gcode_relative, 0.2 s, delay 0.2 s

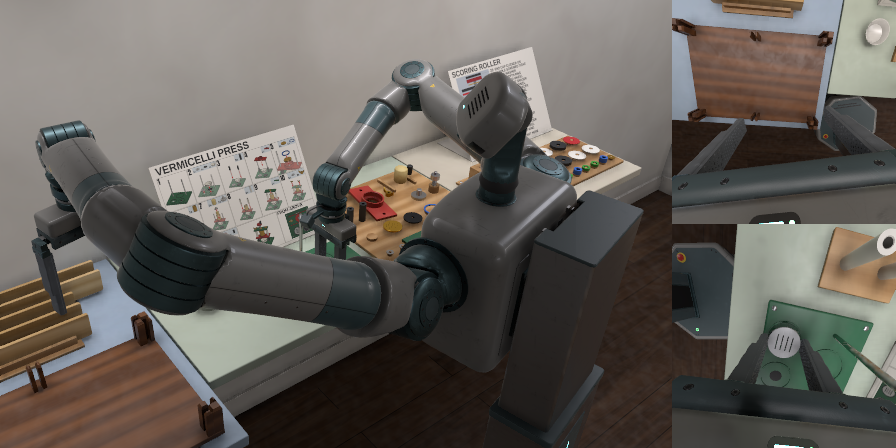R 473 -62 44, 0 0 -100, 99 -15 0, 53. L 501 520 341, 0 0 -100, 0 -100 0, 128. Base. Camera -373 969 1080, 52 -65 -56, -77 -64 3

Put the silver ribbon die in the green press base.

T1 G91 G1 X-0.1 Y0.2 Z-4.0 A0.0 B0.0 C0.0 S47.3
